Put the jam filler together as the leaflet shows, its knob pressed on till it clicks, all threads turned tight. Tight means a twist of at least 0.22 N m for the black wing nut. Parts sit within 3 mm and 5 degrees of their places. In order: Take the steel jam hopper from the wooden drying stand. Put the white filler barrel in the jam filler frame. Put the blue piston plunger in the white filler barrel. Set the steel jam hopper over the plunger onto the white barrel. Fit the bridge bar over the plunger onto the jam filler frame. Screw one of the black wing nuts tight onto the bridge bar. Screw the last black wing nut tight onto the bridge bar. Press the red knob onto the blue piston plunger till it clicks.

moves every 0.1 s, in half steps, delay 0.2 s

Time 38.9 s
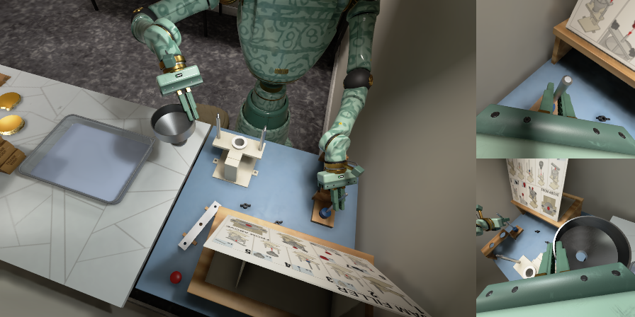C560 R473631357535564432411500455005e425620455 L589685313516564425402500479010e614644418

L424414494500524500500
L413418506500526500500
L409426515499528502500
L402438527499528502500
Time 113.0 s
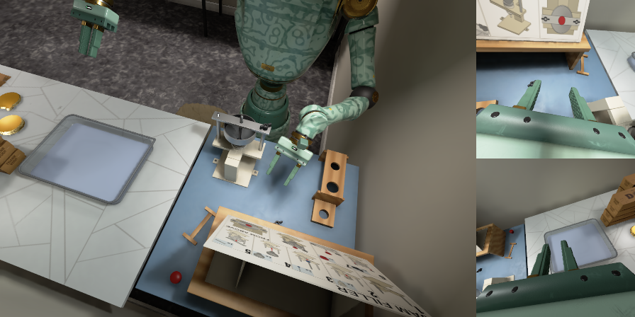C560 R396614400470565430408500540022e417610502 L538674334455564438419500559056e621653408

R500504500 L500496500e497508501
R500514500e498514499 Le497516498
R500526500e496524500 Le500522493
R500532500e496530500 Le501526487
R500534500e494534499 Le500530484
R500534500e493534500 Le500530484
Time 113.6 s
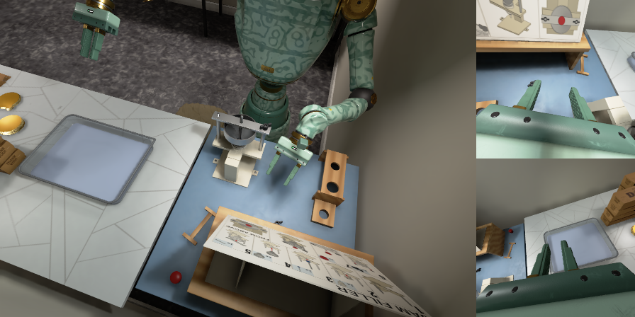C560 R396617400470565430408500540022e417613502 L537674334455564438419500559056e620656408

R501530503e495532501 L500500500e499528486
R501522503e495526501 Le498522487
R501514503e497518501
L502500501
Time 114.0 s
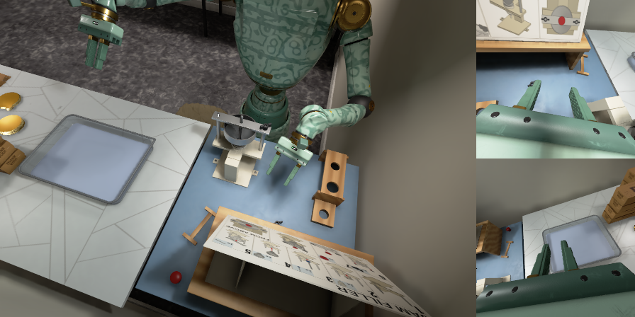C560 R396625399470565430408500540022e415622502 L537674333455564438419500559056e620663404

hold
hold
R502500501
hold
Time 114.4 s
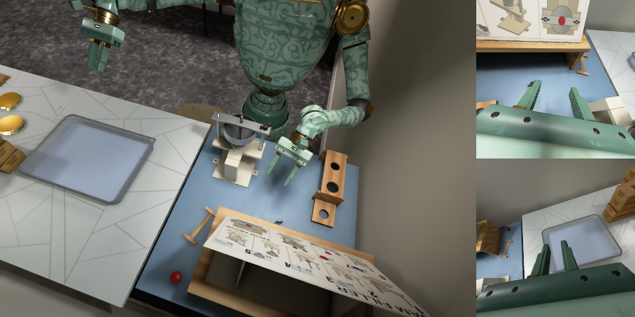C560 R396627400470565430408500540022e415623502 L538674333455564438419500559056e620664403

L500502500500498500503
L502520489499492502500
L503544476499488502500
L512572465500484500500
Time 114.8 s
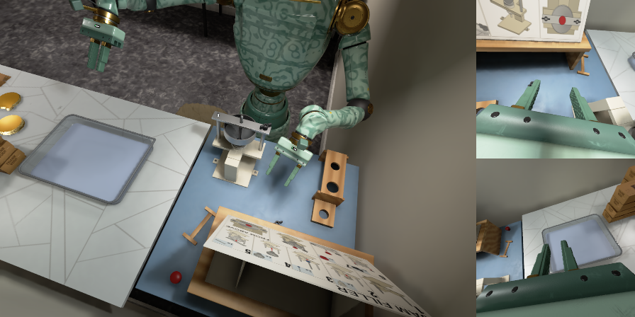C560 R396627400470565430408500540022e415623502 L538676333456564437418500557059e620664404

L526588457501484498500
L536596459503490499500
L543594463504496498500e509508508
L538576472e506506506
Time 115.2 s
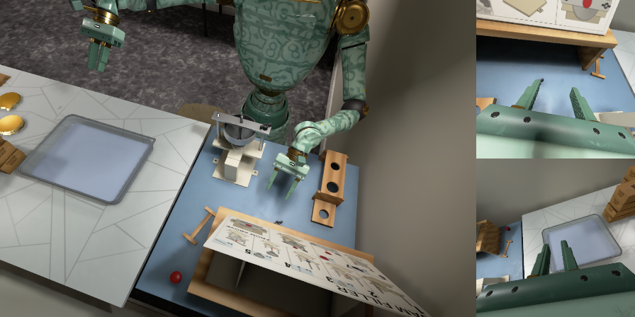C560 R396627400470565430408500540022e415623502 L541690325462565434413500549059e618667406

L527552481502500497500
L515524490501500498500
hold
hold
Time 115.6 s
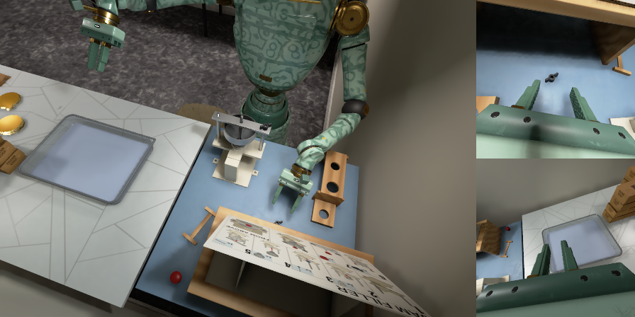C560 R396627400470565430408500540022e415623502 L548705320464567435413500549059e619667406

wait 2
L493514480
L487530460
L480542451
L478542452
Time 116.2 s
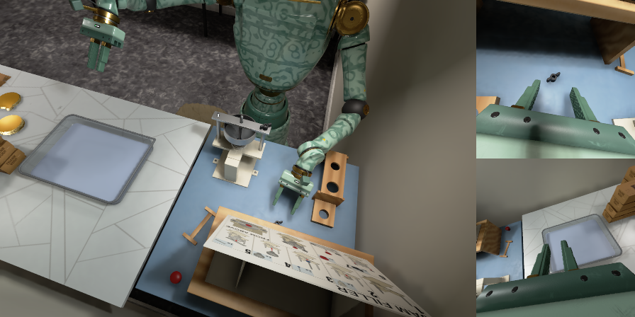C560 R396627400470565430408500540022e415623502 L547707317464567435413500549059e615666404

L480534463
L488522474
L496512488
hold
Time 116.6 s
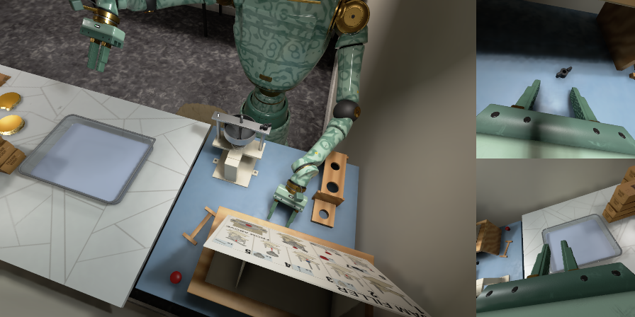C560 R396627400470565430408500540022e415623502 L543715308464567435413500549059e605664400

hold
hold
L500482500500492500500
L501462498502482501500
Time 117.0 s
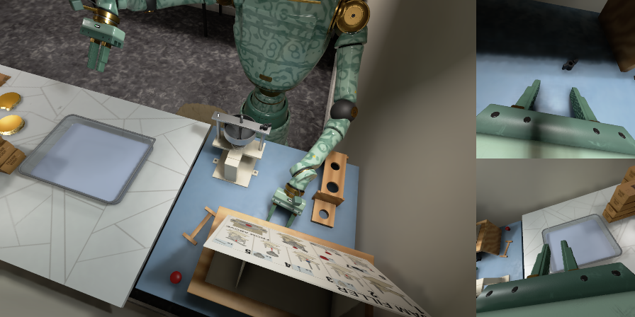C560 R396627400470565430408500540022e415623502 L542716307464567435413500549059e604663400

L501440498503472499500
L503426499504464498500
L500416500504458498500e458504503
L497412501504454498500e442498500
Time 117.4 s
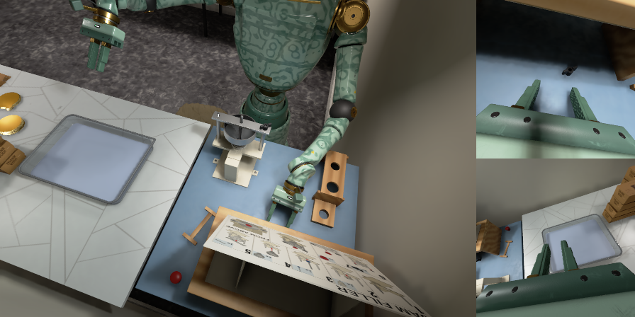C560 R396627400470565430408500540022e415623502 L543709307471568432408499539059e604664400

L492408502503454499500e430488496
L486404503503456499500
L483410506503460499500
L479420508503464499500
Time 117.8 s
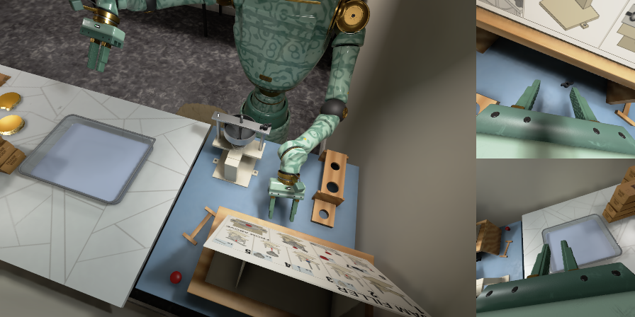C560 R396627400470565430408500540022e415623502 L542689307496570429400499505059e590662400

L480442507503472499500
L485462505503482499500
L493480503
hold
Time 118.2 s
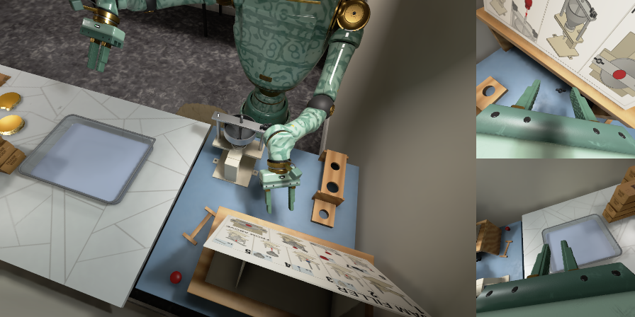C560 R396627400470565430408500540022e415623502 L538675309512572431402499482059e577655398

hold
hold
R500504500 L500504500
R500514500e497512501 L500516500e498514499
R500530500e496526500 L500532500e498536496
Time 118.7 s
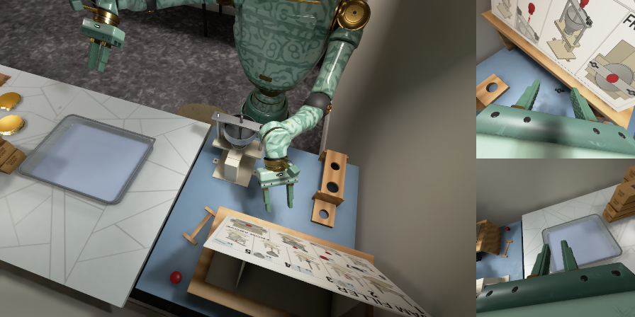C560 R396627400470565430408500540022e415623502 L537674309513572432402500480059e576655398

R498546499e493540500 L500546500501500498500e498552496
R499556497e495546501 L500554500e499558495
R500552500500500500500e493544500 L500552500e500558496
R501544503e493542500 L500546500e499556495
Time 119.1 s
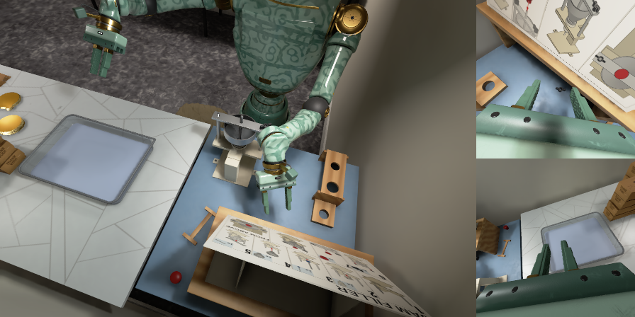C560 R396633399470565430408500540022e414628503 L537680309514572432402500480059e576661398

R502540501e493538500 L500542500e499554495
R500540500e494538499 L502540501e499554495
R500538500e492538498 L502538501e499554495
R501538503e493538500 L500538500e497554493
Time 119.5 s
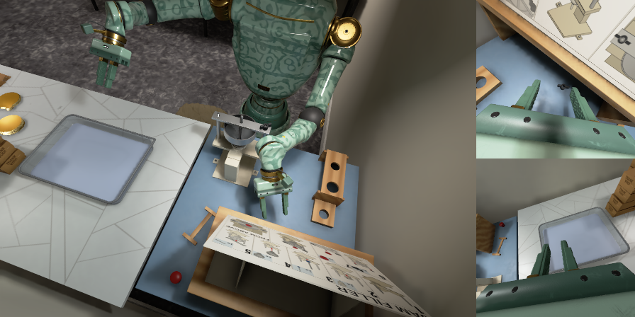C560 R396643399470565430408500540022e413637503 L537691308514572432402500480059e576673397

R502538501e493538500 L499538502e496556495
R502540501e493538500 L499540502e496556495
R501536503e493538500 L502536501e496556495
R501534503e493536500 L502532501e495554492
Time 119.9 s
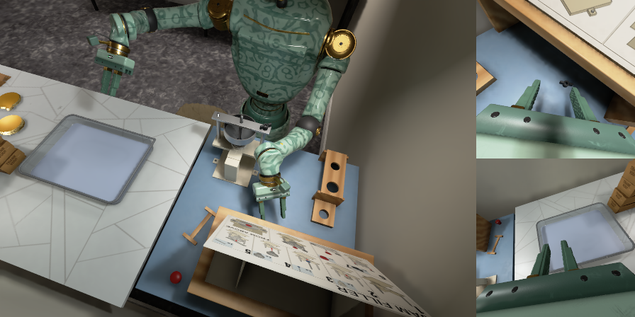C560 R396653399470565430408500540022e411647503 L537700309514572432402500480059e575687395

R501524503e492534498 L502522501e492552493
R502510504e494522499 L502510501499500502500e493534496
L502498501e497512498
hold
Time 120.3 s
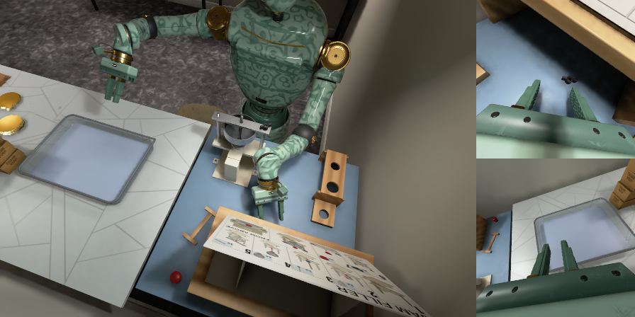C560 R396659399470565430408500540022e410653503 L537706309514572432402500480059e575696394

R501500503
R500502500500500500500
hold
L497498501
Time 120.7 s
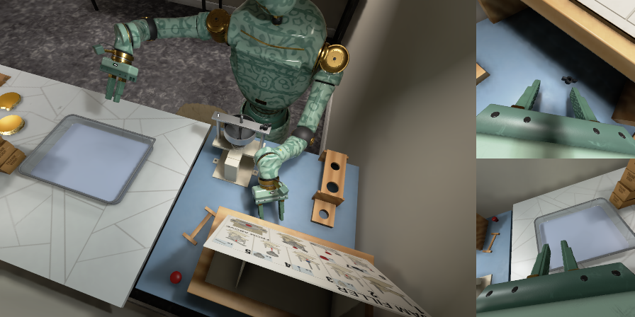C560 R396659400470565430408500540022e410653503 L537706309513572432402500480059e574697394

L487490502497500501500e504492489
L471482501496504502500e515482474
R500500500 L464478502495506504500e526470460
L466482503e533458452
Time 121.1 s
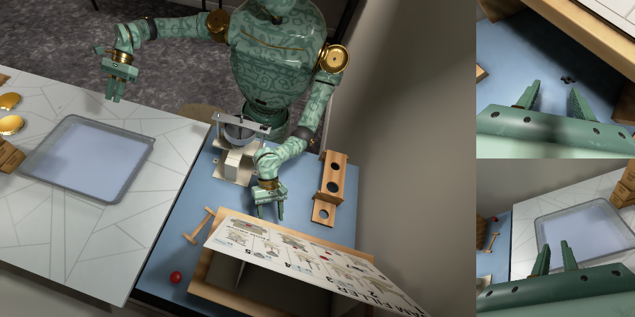C560 R396659400470565430408500540022e410654503 L535705309513571431402499480059e575696392

L480492507502502501500e539452451
L498504508504498498500e538454455
L511512504505496496500e534460467
L514512504504494498500e523472477
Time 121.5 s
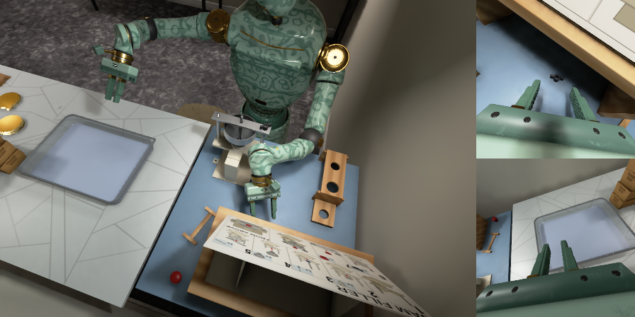C560 R396659400470565430408500540022e410654503 L529702309510570430402498483059e581689384

L511504502e512484488
L503502502
hold
hold
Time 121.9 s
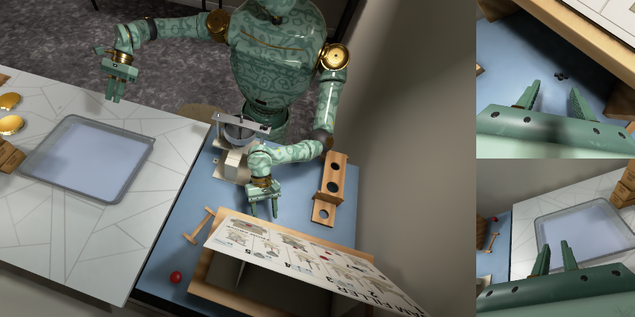C560 R396659400470565430408500540022e410653503 L531704310514571432402500480059e586683379

L498500499
L494508487496504500500
L488518474490506497500
L490532459490506497500
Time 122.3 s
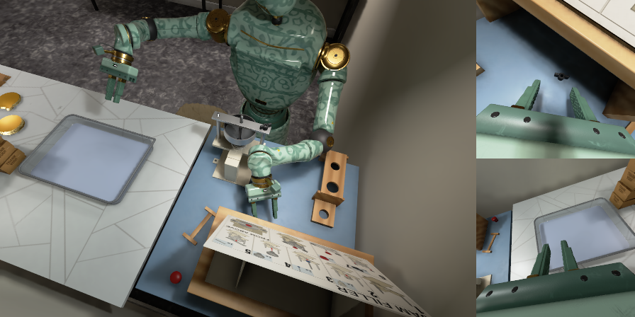C560 R396659400470565430408500540022e410654503 L531704310514572432402500480059e586683379

L495542450494504499500
L501540452
L505534461
L505524473
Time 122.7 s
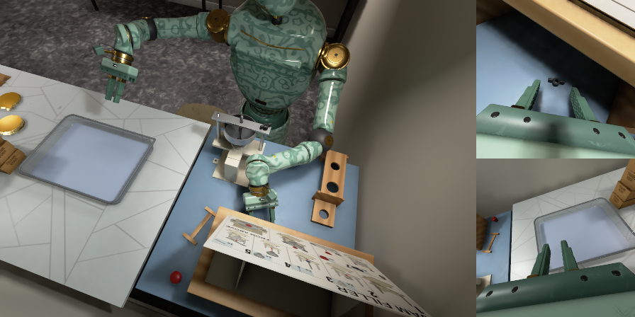C560 R396659400470565430408500540022e410654503 L529711301513567427401501483059e583680378

L504518481
L502508489
hold
hold
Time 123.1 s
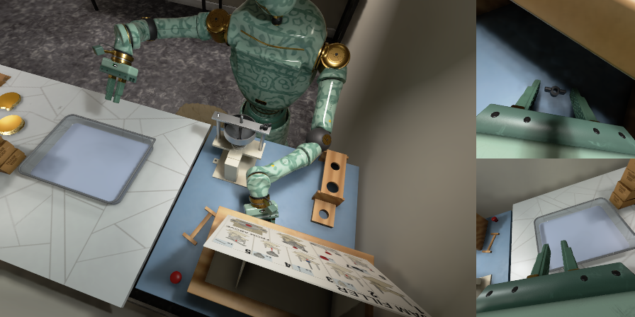C560 R396659400470565430408500540022e410653503 L530716295513567427401501483059e582679378

L501500503
L502500501500500500460
L502500501500500500460
L502498501500500500460
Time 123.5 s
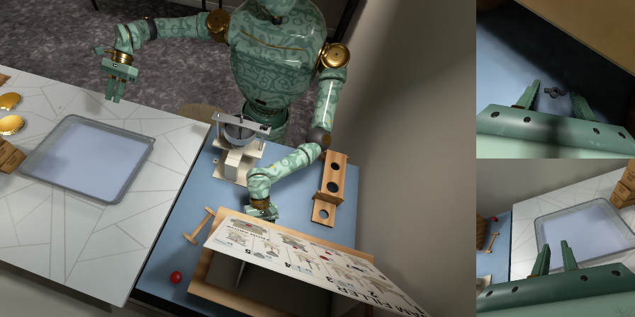C560 R396659400470565430408500540022e410654503 L530717295513567427401500483041e582679378

hold
hold
L500492504
L501480510500502500500
L515458514500512500500
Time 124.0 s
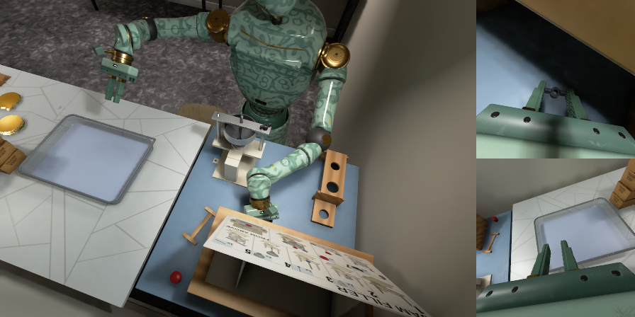C560 R396659400470565430408500540022e410654503 L530716295513567427401501483039e582679378

L530436516499524502500
L539418524499532502500
L535408535500532500500
L527404549501522498500
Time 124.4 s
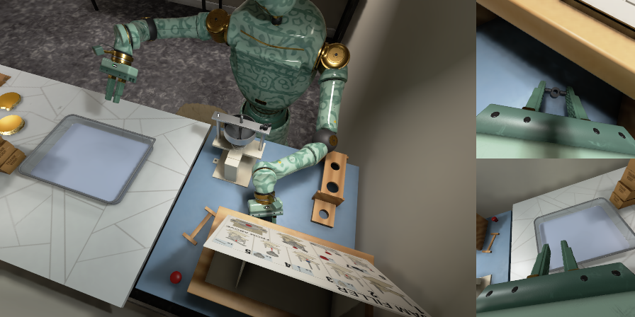C560 R396659399470565430408500540022e410654503 L534707298504567426400500495039e596679376

L517404557500512500500
L511406560500506500500
L506412560
L503432549503502499500e502480489
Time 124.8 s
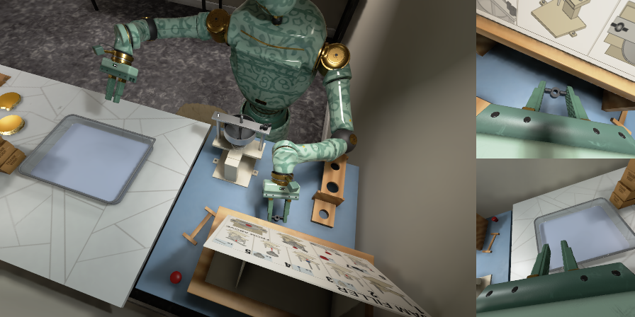C560 R396659400470565430408500540022e410654503 L539687308493566426400500509039e605676375

L502454536
L501474517500502500500
L500488507
hold
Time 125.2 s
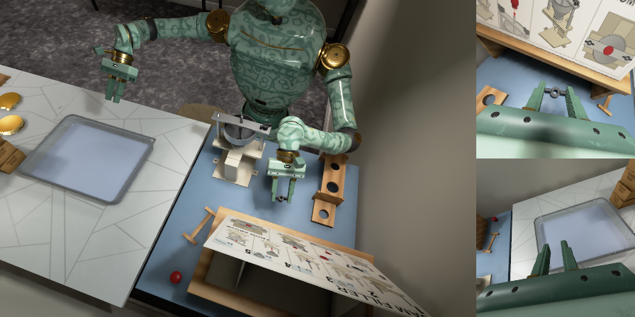C560 R396659400470565430408500540022e410654503 L540676317492567426401500511039e605673374

hold
L500500500
R501496503
R501490503e502492501 L500500500e500496504
R502484501e502488501 Le502490508
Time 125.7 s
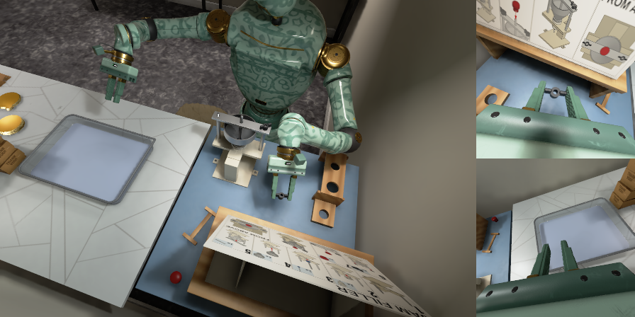C560 R396659400470565430408500540022e410654503 L540674317492567426401500511039e606673374

R502480501e503484502 L501500503e505486510
R502478501e504482500 Le507486511
R502472501e504478500 Le506482513
R501468503e506474501 Le507478516
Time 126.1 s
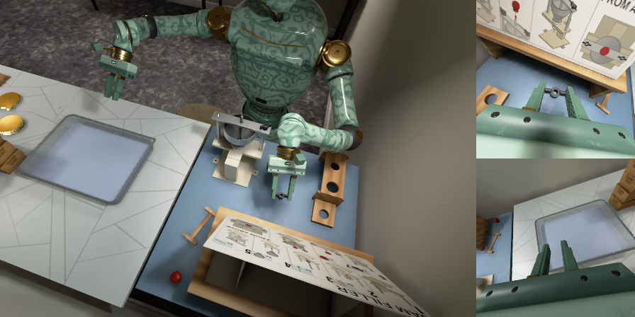C560 R396656400470565430408500540022e410651503 L540674317492567426401500511039e606671375

R501464503499500502500e506470501 Le506474517
R501462503e506466501 Le508472519
R502460501e507462500 L502502501e508470519
R502456501e507460500 L502502501e507468520
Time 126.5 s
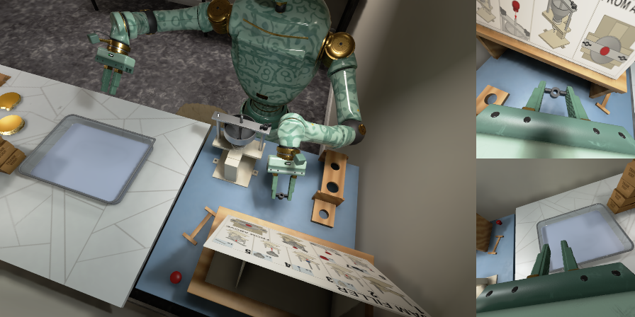C560 R396649400469564430408500540022e411646503 L540674317492567426401500511039e607667378

R502454501e508458498 Le507466520
R502454501e508458498 Le505464519
R500454500e507458500 Le503464518
R500454500e508458498 Le501466517
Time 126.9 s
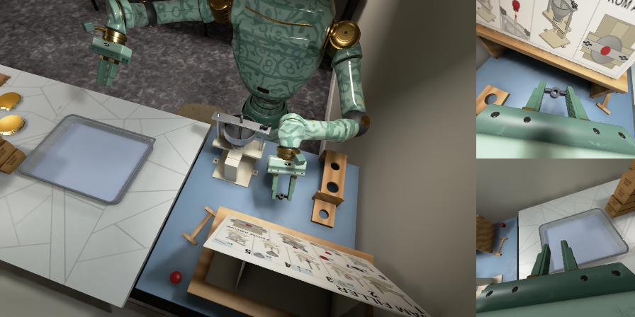C560 R396640400470564430408500540022e412638503 L540675317492567426401500511039e609660382

R502452501e507458497 Le501466517
R502454501e507458500 L501498503e501466517
R502454501e507456500 Le499466518
R500458500e507456500 Le499464518
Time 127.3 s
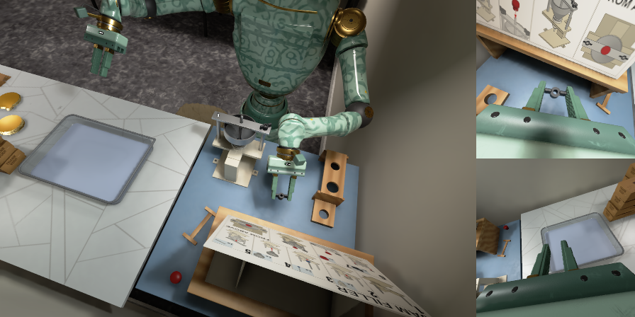C560 R396630400469564430408500540022e414629502 L539675317492567426401500511039e609653386

R500460500e506458501 L502498501e497462517
R500464500e508458502 Le497464517
R502466501e506462501 Le496468514
R502470501e504468500 Le497474510
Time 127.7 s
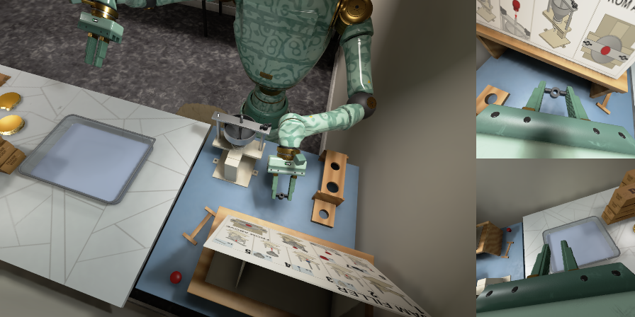C560 R396621400469564430408500540022e416618502 L540675317492567426401500511039e609643391

R500474500501500498500e503474499 L502496501e498478508
R500476500e503478499 Le496482507
R502480501e503484499
R501488503e502490501
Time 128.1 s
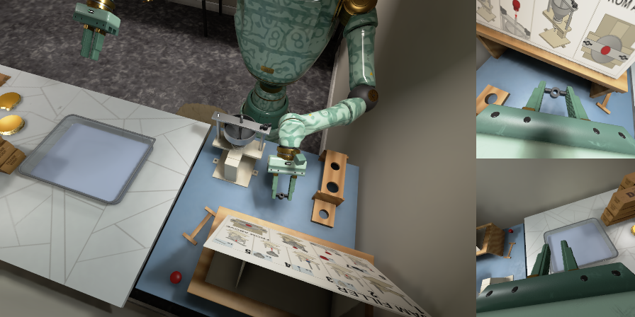C560 R396616400470565430408500540022e417612502 L540674317492567426401500511039e608638392

R500492500e501494498
Re500496500
R500498500
hold
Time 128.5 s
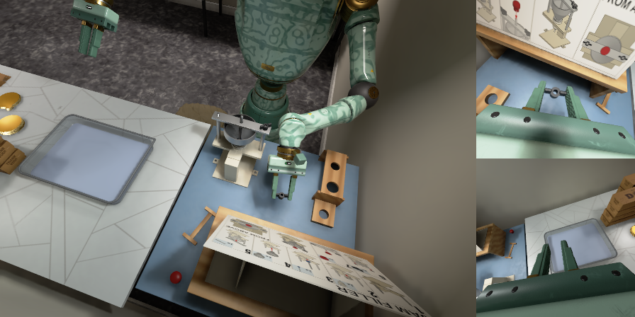C560 R396614400470565430408500540022e417610502 L540675317492567426401500511039e608637393

hold
L490478517500506500500
L478458533500512500500
L467438550500516500500
L460426562500520500500
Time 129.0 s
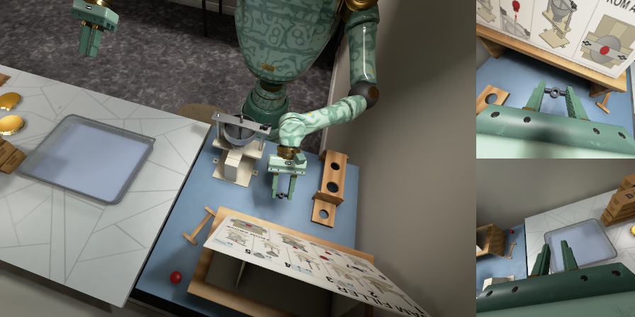C560 R396614399470565430408500540022e417610502 L538672320490567426401500514039e609637393

L453422570500524500500
L451424573502524501500
L448428579502524501500
L445434584501526498500
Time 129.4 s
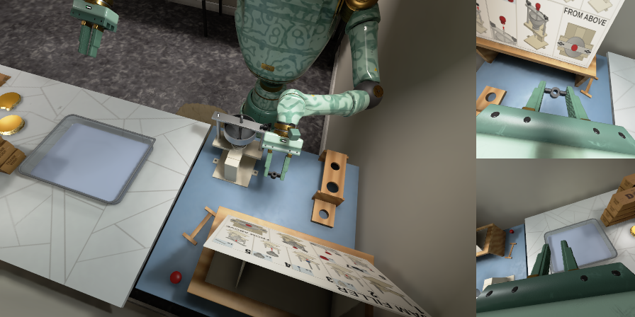C560 R396614400470565430408500540022e417610502 L531659331480567428404500526039e610635392

L441442586500528500500
L439450590500528500500
L438462596500526500500
L439472598500526500500
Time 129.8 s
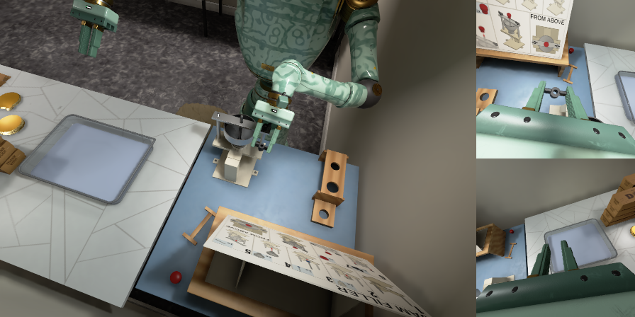C560 R396614400470565430408500540022e417610502 L518645350466567434411500546039e604632390

L438482600502526501500
L438492600503528499500
L439500598500526500500
L443508592500524500500
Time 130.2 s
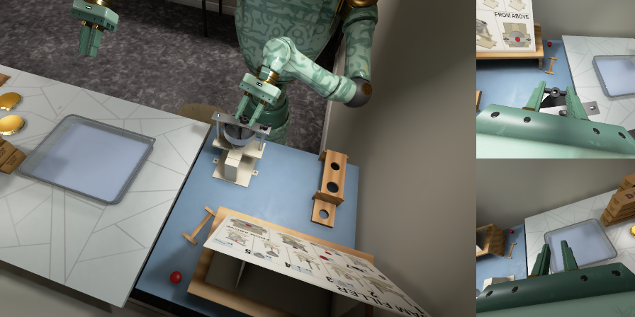C560 R396614400470565430408500540022e417610502 L507640367455567440420500560039e597632390

L457508572500518500500
L470508550502512501500
L487504525
L497500510500502500500
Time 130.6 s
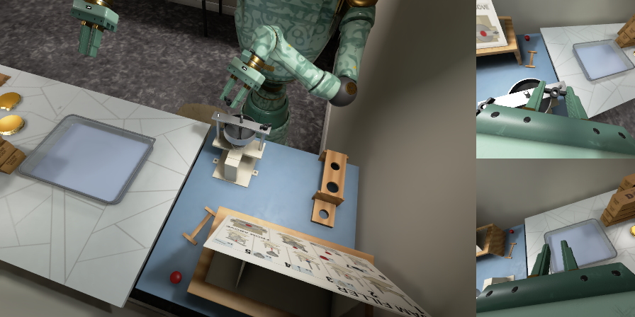C560 R396614400470565430408500540022e417610502 L494641387446567449431500573039e586633393

hold
hold
L501500498
hold
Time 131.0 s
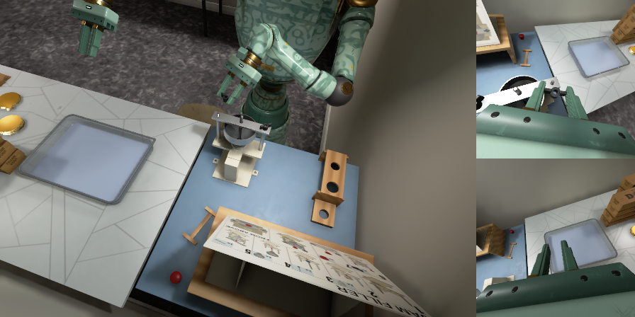C560 R396614400470565430408500540022e417610502 L493641389445567450433500574039e585634393

hold
hold
L489510487
L477522472
L469528465
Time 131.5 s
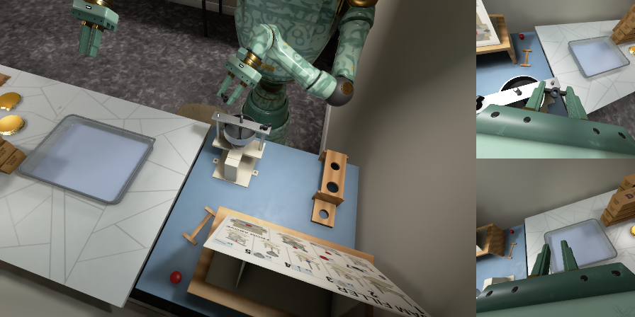C560 R396614400470565430408500540022e417610502 L493642389445567450433500574039e585634393

L473528467
L484524481e498512508
L494520494
L500516500
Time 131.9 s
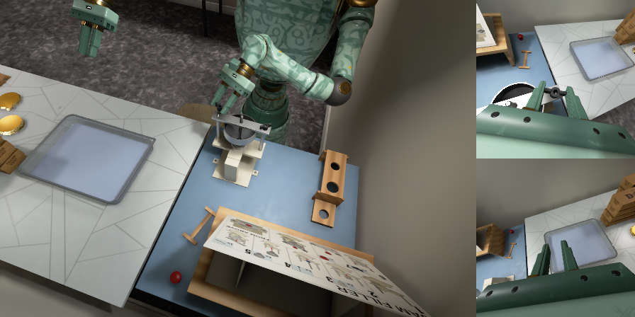C560 R396614400470565430408500540022e417610502 L488647382446567450433500574039e584634394

L502516501
L501516498
L501504498
hold
